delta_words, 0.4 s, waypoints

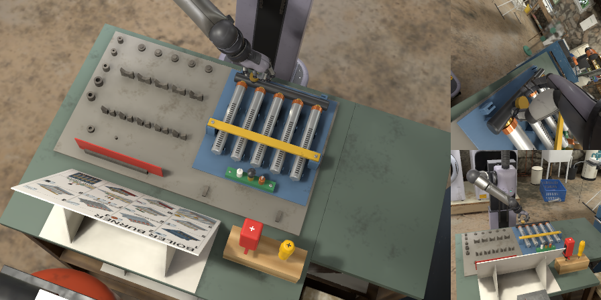R 118 1266 758, -1 100 -3, 99 1 -17, 36, tips 13 15 104, 20 63 106, 5 64 106, -9 34 55. Base. Camera 1344, 2 92 39, 100 -3 0

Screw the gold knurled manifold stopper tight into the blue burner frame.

R left 8 near 4 ccw 61 open 1t500500500i500500500m500500500r500500500 B499500500
